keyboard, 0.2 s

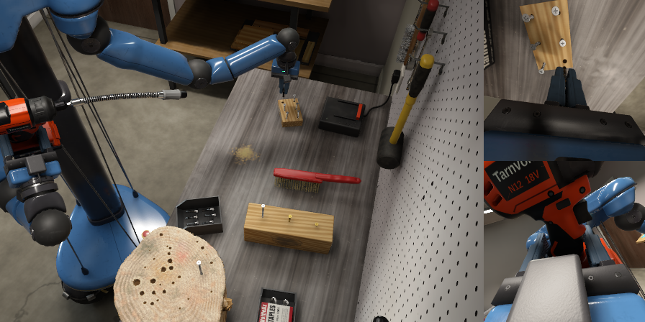R -474 659 585, -32 -50 80, 77 36 53, 60. L 137 1114 1155, 0 100 0, -98 0 21, 7. Base. Camera 1214, -1 80 60, 100 2 0

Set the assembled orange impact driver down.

R> x10 L> a1 r8 x7
